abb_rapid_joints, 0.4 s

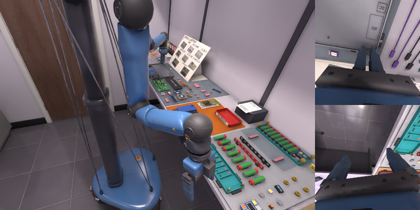R joints 63 -6 124 0 -103 0, 240 -531 89, 12 -23 -97, 89 46 0, 94. L joints 55 36 59 0 -95 -48, 402 674 45, 0 -1 -100, -12 99 -1, 14. Torso joints 820. Base. Camera 33 -763 602, 18 79 -59, 98 -21 3
T_ROB_R: MoveAbsJ [63.2,-5.8,123.9,0.1,-103.4,-0.2], vmax, fine, tool0;
T_ROB_R: g_MoveTo 94.0;
T_ROB_L: MoveAbsJ [55.0,35.6,59.2,0.2,-95.0,-48.1], vmax, fine, tool0;
T_ROB_L: g_MoveTo 13.8;
Set_torso [820.4];
Set_base [0.0,0.0,0.0];

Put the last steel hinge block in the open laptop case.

T_ROB_L: MoveAbsJ [56.0,37.8,53.2,-0.1,-90.7,-49.2], vmax, fine, tool0;
T_ROB_L: g_MoveTo 10.7;
Set_base [0.1,-0.1,0.0];
